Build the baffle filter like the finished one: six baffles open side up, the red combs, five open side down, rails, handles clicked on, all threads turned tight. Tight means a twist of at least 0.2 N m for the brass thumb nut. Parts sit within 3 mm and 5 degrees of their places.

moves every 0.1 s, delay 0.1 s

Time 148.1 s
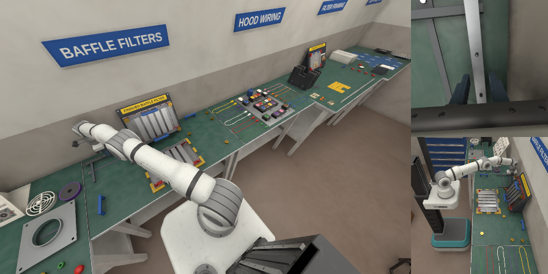C550 R343687372498600504445495584032e424605327

hold
hold
R500499500500500500468
hold
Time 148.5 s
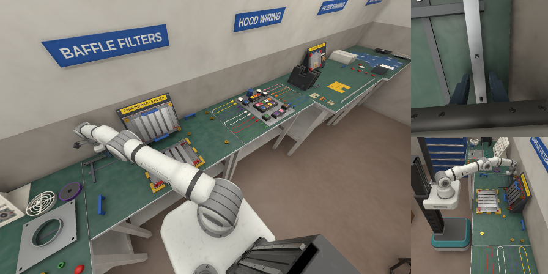C550 R343688372497600504445495584032e424606327

hold
hold
hold
hold
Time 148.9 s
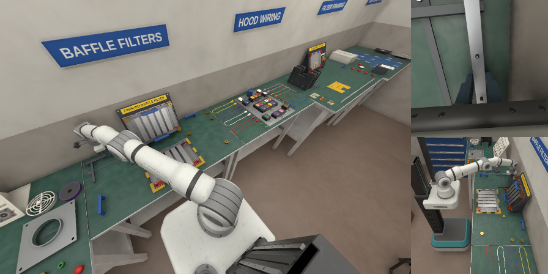C550 R343688372497600504445495584020e424606327

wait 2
R500491500
R502482498
R508479487
R516482475
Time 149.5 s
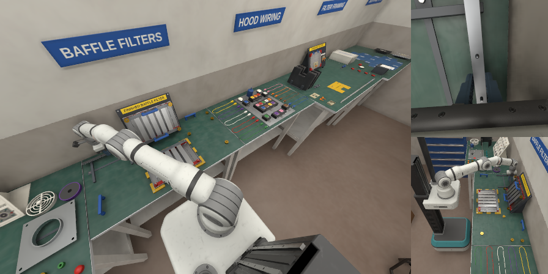C550 R344685372497600504445495584019e424603326

R523486466
R529490461
R536494459
R542495461
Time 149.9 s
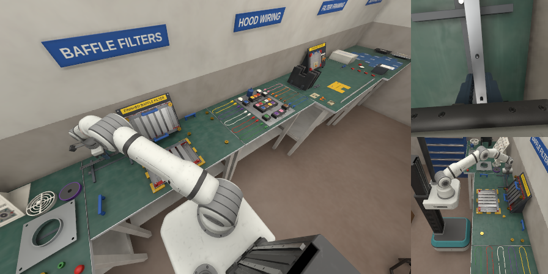C550 R350680361497600504445495583019e428578320

R547495467
R551495475
R554495482
R555495488
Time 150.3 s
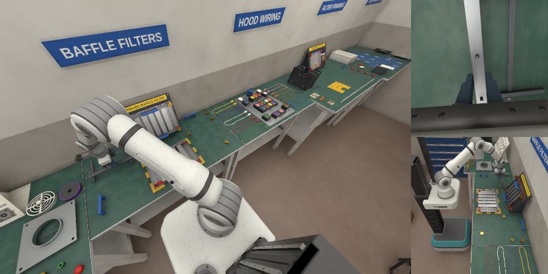C550 R371678345496600504445494583019e436558314

R556495492
R556495493
R557495492
R557495492500500500500
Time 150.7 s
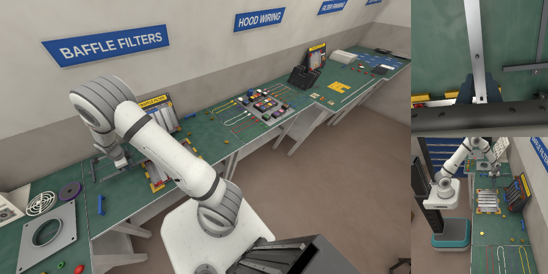C550 R394676340497600504445495583019e447545312

R556495492
R555495493
R555496492
R555496492
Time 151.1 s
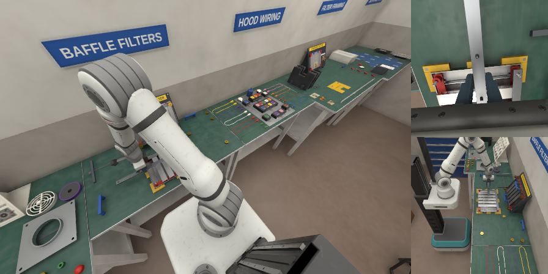C550 R418674337496600504445494583019e459535311

R549496493
R536496495
R521498497
R509499499
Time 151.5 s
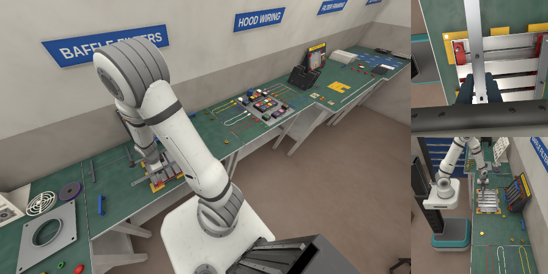C550 R438673334496600504445495583019e469529310

hold
hold
R505500502
R513501504
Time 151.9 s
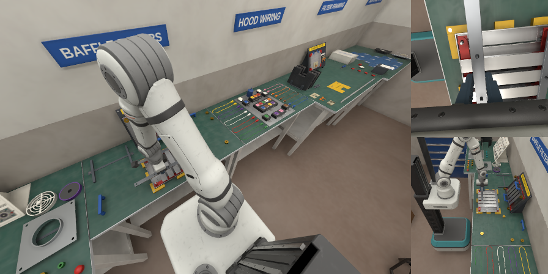C550 R440673334497600504445495583019e470528310

R525502507
R535504509
R539507510
R536509509
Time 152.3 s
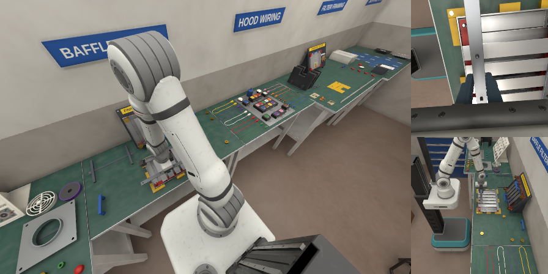C550 R450674337496600504445495583019e474528314

R524512506
R511512502
R503508500
hold
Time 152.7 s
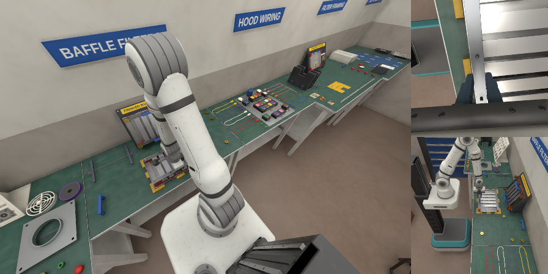C550 R460679339497600504445495583019e476530321

hold
hold
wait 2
R500500500
R500503500
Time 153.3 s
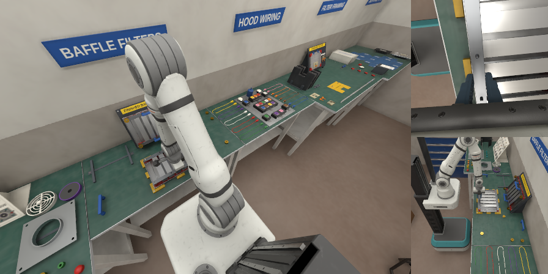C550 R460680339497600504445495583019e476531321

R500505500
R500505500
R500505500
R500505500
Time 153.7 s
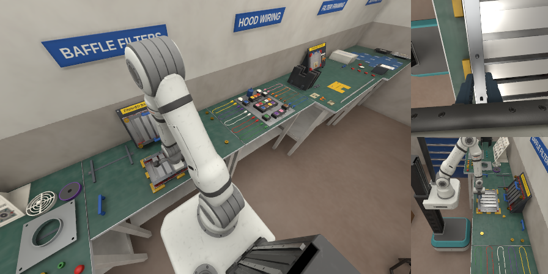C550 R460682339497600504445495583019e474532323

R500505500
R500505500
R500505500
hold
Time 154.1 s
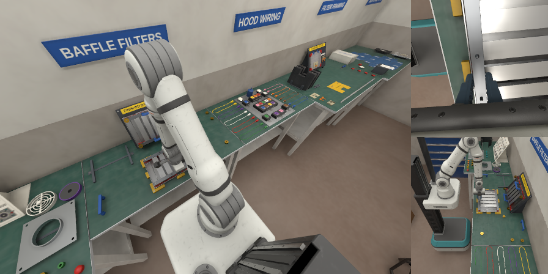C550 R460684339497600504445495583019e472534325

R500499500
hold
hold
hold
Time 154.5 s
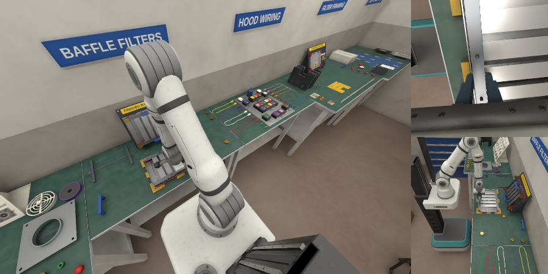C550 R460684339497600504445495583019e472534325

hold
hold
R500500500500500500510
R500500500500500500504
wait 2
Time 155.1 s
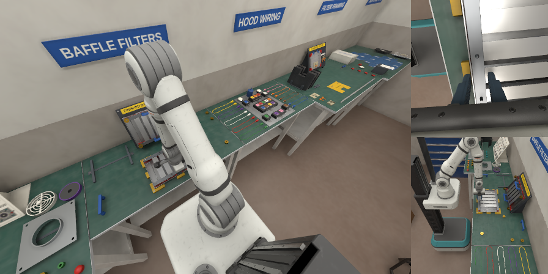C550 R460684339497600504445495583030e472534325

hold
hold
R500499500
R500491500
R498482498
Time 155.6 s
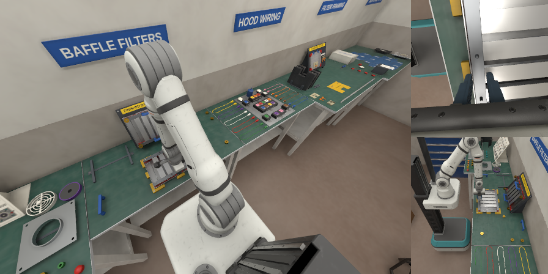C550 R460684339497600504445495583023e472534325

R483481491
R464485483499501499500
R452492477499502499500
R449496475499502499540
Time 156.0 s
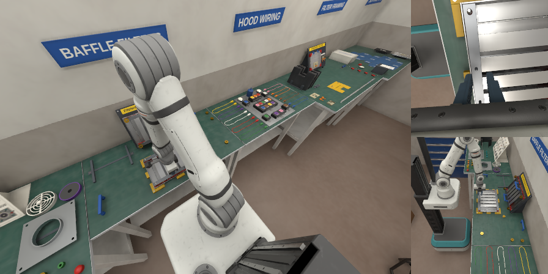C550 R450677335497600503446496584023e473530316

R448498474499502500540
R447499474499503500540
R447500474499503500540
R447499474499502500540
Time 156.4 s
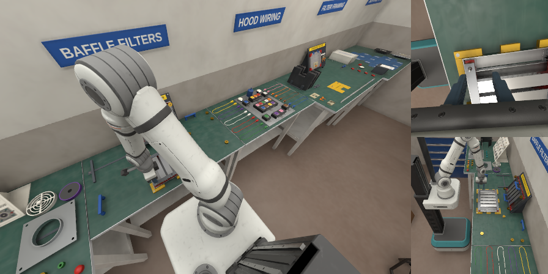C550 R428676324499600503449497586047e462531307

R447499474499502500540
R447499475499502500540
R448500475499502500538
R448499474499502500500
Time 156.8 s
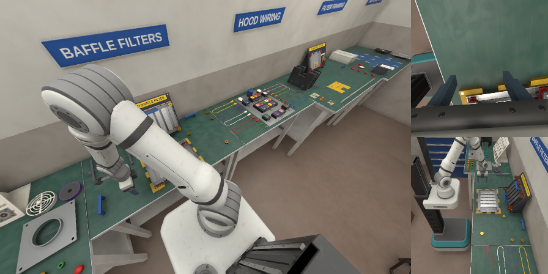C550 R406676313499600502451498587083e452536299

R448499474499503500500
R448499475
R448499475499502500500
R450499475499502500500
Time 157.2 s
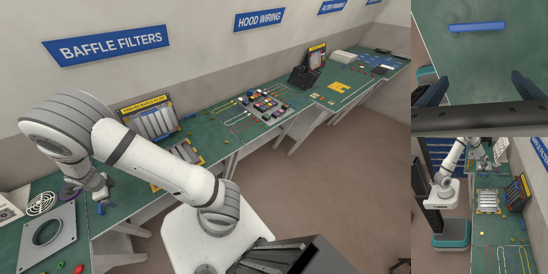C550 R384675302500600501454499589108e442543292

R460499480
R472500487500501501500
R486499494
hold
